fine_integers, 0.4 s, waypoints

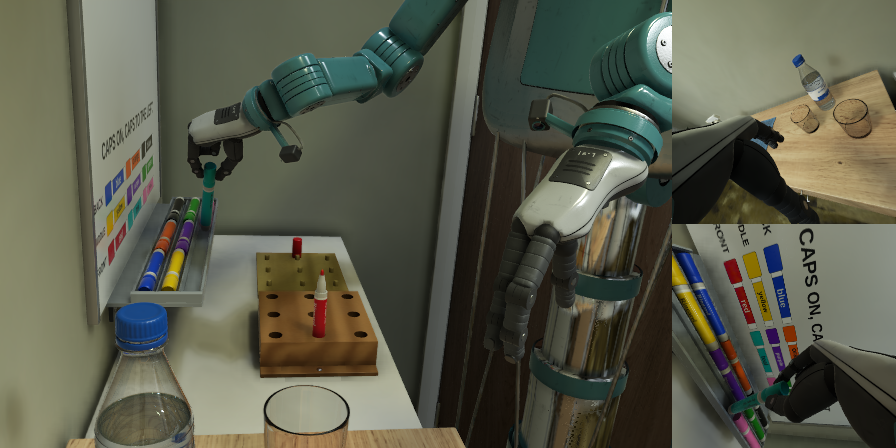R 442 -420 239, -17 -58 -80, 86 -48 17, 6, tips 19 31 124, 20 58 126, 7 45 62. L 458 201 256, 0 0 -100, -98 -20 0, 96, tips 15 12 123, 21 -106 124, 4 -106 125. Base. Camera 871 463 466, -59 -75 -30, -80 60 6
44199,-42029,23854,22876,12674,-6192,561,1868,3072,12417,2028,5811,12620,668,4456,6249,45806,20137,25557,-24316,19879,-16,9600,1515,1195,12310,2122,-10563,12425,411,-10617,12530,0,0,0

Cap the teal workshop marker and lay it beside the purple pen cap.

46539,-39778,18370,24161,13850,-5434,0,2137,4419,12034,1806,4284,12018,665,4462,6246,45814,20129,25550,-24316,19880,-14,9600,1513,1194,12311,2122,-10562,12426,411,-10615,12531,-16,-7,-1
